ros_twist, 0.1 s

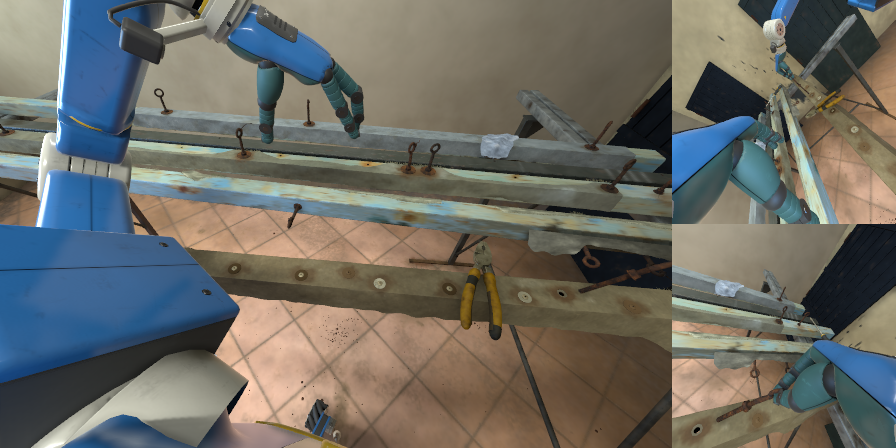R 517 -271 1242, -1 22 -97, 93 -36 -9, 0, tips 11 42 124, 17 50 125, 7 45 63. L 400 227 1342, 19 1 -98, -50 86 -9, 96, tips 15 13 123, 21 -106 124, 4 -107 125. Camera 124 38 1509, 61 33 -72, 48 -88 0

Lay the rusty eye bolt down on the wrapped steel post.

right_twist: {linear: {x: 0.026, y: -0.059, z: -0.040}, angular: {x: 0.00, y: 0.00, z: 0.00}}
right_gripper: {position: 0.000}
right_thumb: {thumb_x: 0.008, thumb_y: 0.010, thumb_z: -0.004}
right_index: {index_x: -0.002, index_y: -0.011, index_z: -0.002}
right_middle: {middle_x: 0.000, middle_y: 0.000, middle_z: 0.000}
left_twist: {linear: {x: 0.000, y: 0.000, z: 0.000}, angular: {x: 0.00, y: 0.00, z: 0.00}}
left_gripper: {position: 0.096}
left_thumb: {thumb_x: 0.000, thumb_y: 0.000, thumb_z: 0.000}
left_index: {index_x: 0.000, index_y: 0.000, index_z: 0.000}
left_middle: {middle_x: 0.000, middle_y: 0.000, middle_z: 0.000}
